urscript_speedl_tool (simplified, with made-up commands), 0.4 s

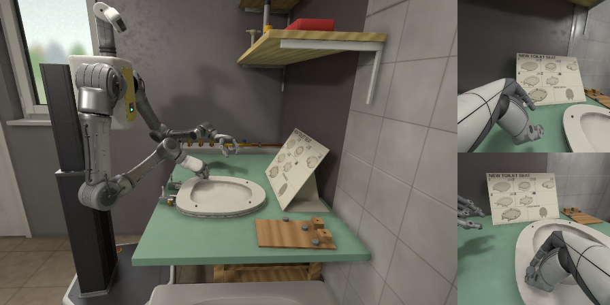R -113 453 1064, 27 82 51, 89 0 -46, 8, tips 16 33 135, 17 65 136, 7 49 69, -11 46 61. L 24 380 1198, 27 71 -65, -96 27 -10, 21, tips 14 -26 134, 16 -77 135, 7 -47 80, -11 -43 71. Base. Camera 1281, 1 30 95, 100 -2 0

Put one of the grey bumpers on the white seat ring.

right: speedl(in_tool([-0.002, 0.000, 0.003, 0.00, 0.00, 0.00]), a=5)
right: rq_move(233)
right: set_thumb([-0.003, -0.020, 0.005])
right: set_index([-0.002, 0.017, 0.005])
right: set_middle([0.000, 0.000, 0.000])
right: set_ring([0.000, 0.000, 0.000])
left: speedl(in_tool([0.000, 0.000, 0.000, 0.00, 0.00, 0.00]), a=5)
left: rq_move(204)
left: set_thumb([0.000, 0.000, 0.000])
left: set_index([0.000, 0.000, 0.000])
left: set_middle([0.000, 0.000, 0.000])
left: set_ring([0.000, 0.000, 0.000])
set_base([0.000, 0.000, 0.000])
